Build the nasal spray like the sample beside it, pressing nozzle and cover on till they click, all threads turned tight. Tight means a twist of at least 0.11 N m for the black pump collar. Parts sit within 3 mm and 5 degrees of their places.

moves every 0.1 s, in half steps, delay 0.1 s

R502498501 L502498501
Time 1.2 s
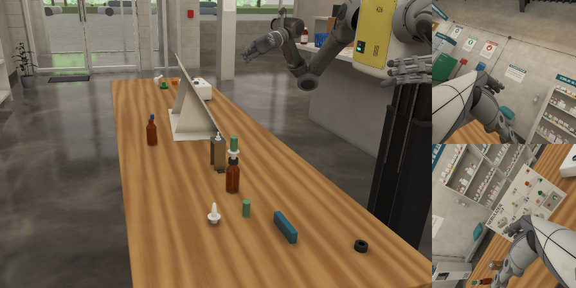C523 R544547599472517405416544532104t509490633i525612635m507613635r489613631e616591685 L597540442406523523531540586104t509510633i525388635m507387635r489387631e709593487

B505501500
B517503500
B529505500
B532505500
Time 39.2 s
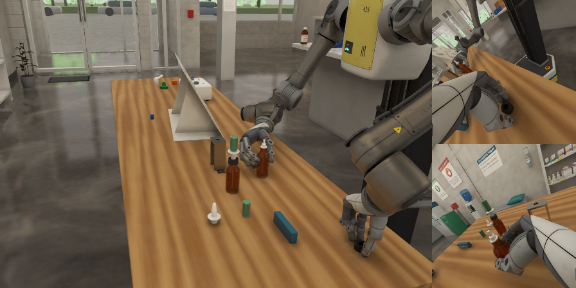C523 R539615496527548416405500470031t514525634i525571635m507573635r490571631e582599627 L584624410501600500503500400034t514475634i525424635m507424635r489457572e636514414

Rt503533489 Lt500497500i500505500m500505500
Rt503533489 Lt500497500i500505500m500505500
Rt503533489 Lt501497500i500505500m500505500
Rt503533489 Lt501496500i500505500m500505500
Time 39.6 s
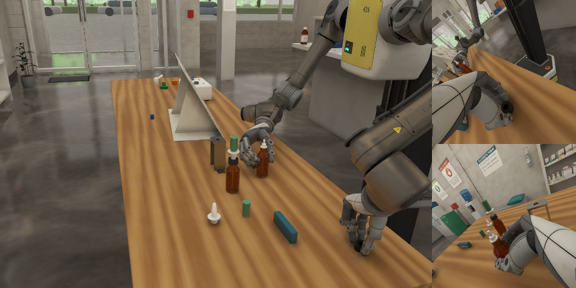C523 R539615496527548416405500470031t514525634i525571635m507573635r490571631e582599627 L584624410501600500503500400025t515472634i525430635m507430635r489457572e636514414

Rt503533489 Lt500501500i500501500m500505500
Rt503533489 Lt500499500i500501500m500501500
Rt503533489 Lt501490497i499505498m500503498r500500498
Rt503533489 Lt502481495i499508497m500505497r500500497
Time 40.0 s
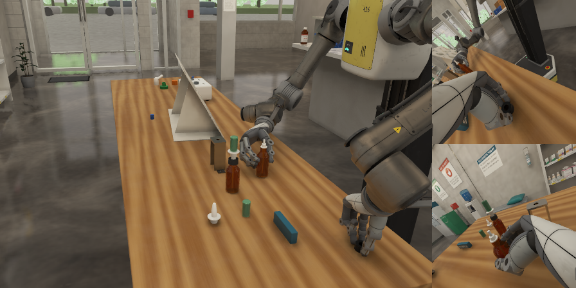C523 R539615496527548416405500470031t514525634i525571635m507573635r490571631e582599627 L584624410501600500503500400023t515472634i525432636m507434636r489457572e636514414

Rt503533489 Lt501484496r500500497
Rt503533489 Lt501485497i499508498m500506498r500500497
Rt503533489 Lt501486497r500500497
Rt503533489 L500496502t501486497r500500497
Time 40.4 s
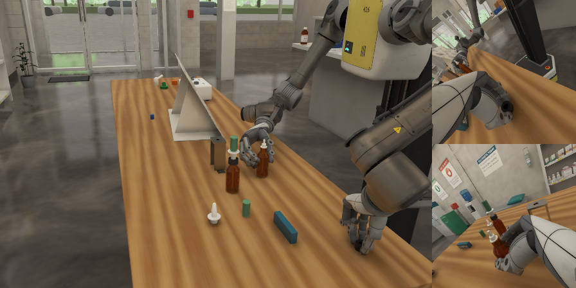C523 R539615496527548416405500470031t514525634i525571635m507573635r490571631e582599627 L584624410501600500503500400019t515469634i526433635m507434635r489457568e636514414

Rt503533489 L499482506t501486496r500500497
Rt503533489 L493466516500502500500t501486496r500499497
Rt503533489r499495499 L481456541500508500500t501486496r500499497e499470502
Rt503533489 L466452565500512500500t501486496i498509497r500499497e495470503
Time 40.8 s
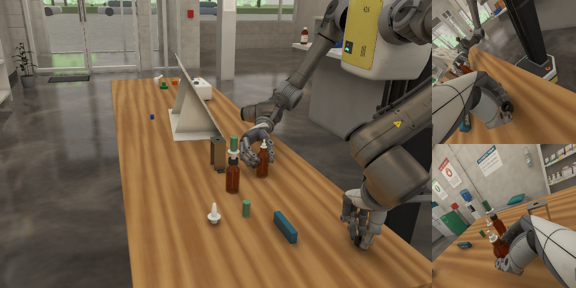C523 R539615496527548416405500470031t514525634i525571635m507573635r490571631e582599627 L583620411501600500502500400019t515469634i526433636m507434635r489456564e637512414

Rt503533489 L458450582500514500500t501486496e490478502
Rt503533489 L457450588500514500500t501486496r500499498
Rt503533489 L456452593500514500500t501486496
Rt503533489 L454454593502514500500t501485496m499507497r500498499
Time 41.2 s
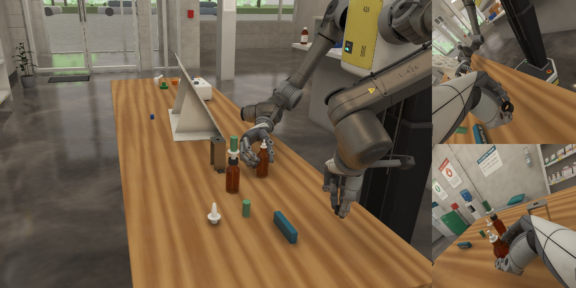C523 R539615496527547416405500470031t514525634i524571635m507573635r489571631e582599627 L575610428501600499492499400019t515469634i525433636m507434635r489455561e635506414

Rt503533489 L454456593502514500500t501485496i499509497
Rt503533489 L454458593502514501500t501484495
Rt503533489 L454460593502514501500t501484495
Rt503533489 L453462595500516500500t501484495i498510497e444518507
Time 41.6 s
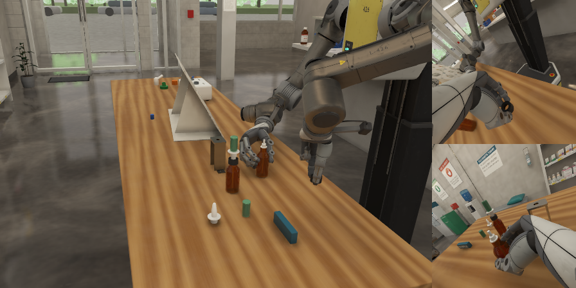C523 R539615496527547416405500470031t514525634i524571635m507573635r489571631e582599627 L564601448501600500481500402019t515469634i526433635m506435635r489453560e629507414

Rt503533489e498500499 L453464595500516500500t501484496e437516511
Rt503533489 L453464595502514500500t501484496
Rt503533489 L453468597502514500500t501483495i498511496
Rt503533489 L455472597500514502500t501483495
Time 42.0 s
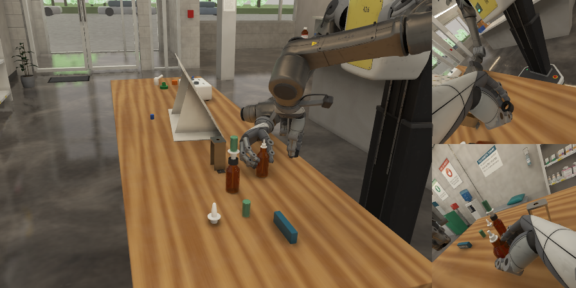C523 R539615496527547416405500470031t514525634i524571635m507573635r489571631e582599627 L554593468501600500470500405019t515469634i526433636m506435635r489453560e617510417

Rt503533489 L453482597500514502500t501482494i498512496m500507497
Rt503533489 L454492593502514500500t501480494e412530537
Rt502533489 L464508574502512500500t501480494
Rt502533489 L477520551500508502500t501480494
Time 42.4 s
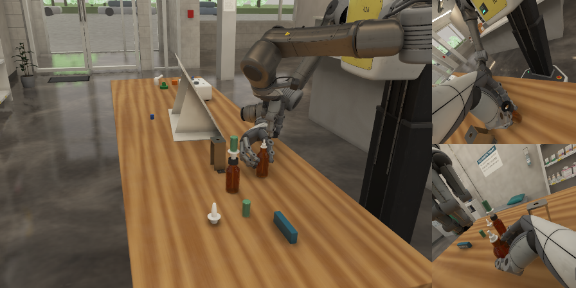C523 R540615496527548416405500470031t514525634i524571635m507573635r489571631e582599627 L545589487501600500461500408018t515469634i526433635m506435635r489453560e599517423

Rt502533489 L489516525t501481494
Rt502533489 Lt501481494
Rt502533489 Lt501481494
Rt502533489 Lt501480494
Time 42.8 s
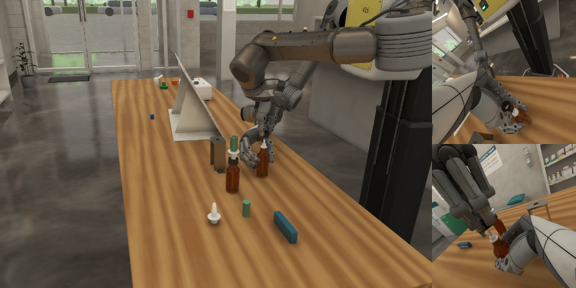C523 R539615496527547416405500470031t514525634i524571635m507573635r489571631e582600627 L540592496500600500456500410018t515468634i526433635m506435635r489453560e593520426

Rt502533489 L500502502t501480494
Rt502533489 L500512502501500496500t501480494
Rt502533489 L500524500500500492500t501481494
Rt502533489i499484495 L500530500499500494500t501481494
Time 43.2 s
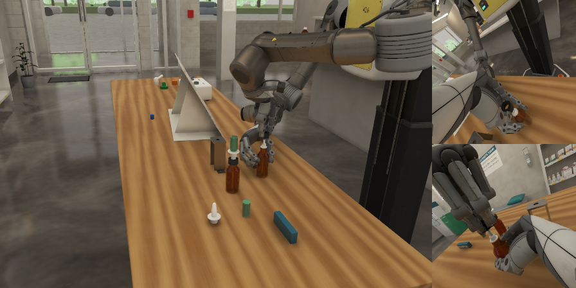C523 R540615496527548416405500470031t514525634i524571635m507573635r489571631e582600627 L540593496502600500456501410018t515468634i526433635m506435635r489453560e593521426

Rt502533489 L500530502t501480494
Rt502533489 L502526501t501480494
Rt502533489 L502522501500500500500t500480494i498513496
Rt502533489 L500512502t500480494
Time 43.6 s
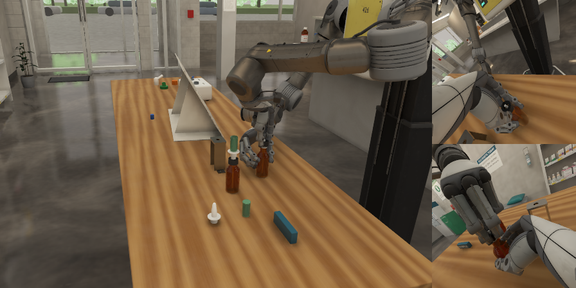C523 R539615496527548416405500470031t514525634i526571635m507573635r489571631e582600627 L540600496504600500456502410018t515468634i526433635m506435635r489453560e591525428

Rt502533489r501495498 L500504502500508500500t500480494
Rt502533489 L503504503498546500500t500480493i497512496
Rt502533489 L503506505499586502500t500480494e431514549
Rt502533489r500496499 L503504505499604502500t500480494
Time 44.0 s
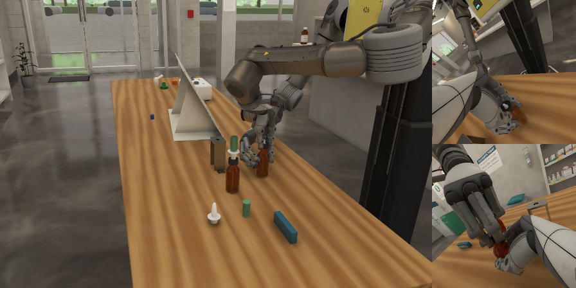C523 R540615496527548416405500470031t514525634i526571635m507573635r490571631e582600627 L540601496504600500444502417018t515469634i527433635m506435634r489453560e588527430

Rt502533489 L503498503498608500500t500480494
Rt502533489 L504500501496610501500t500480494e437502556
Rt502533489 L505500503496610501500t500480494e439472553
Rt502533489 L505498503497608503500t500480494e440440551
